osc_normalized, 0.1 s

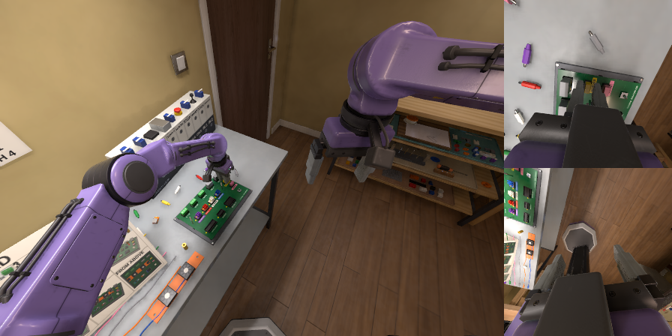R 382 -186 1241, 0 0 -100, 0 -100 0, 94. L 659 88 907, 12 -7 -99, -55 -84 0, 19. Base. Camera 130 -4 1544, 68 -3 -74, -5 -100 0

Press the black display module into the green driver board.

[0.000, 0.000, 0.000, 0.000, 0.000, 0.000, -1.00, -0.006, 0.012, 0.086, 0.001, 0.000, 0.028, 0.60, 0.000, 0.000, 0.000]
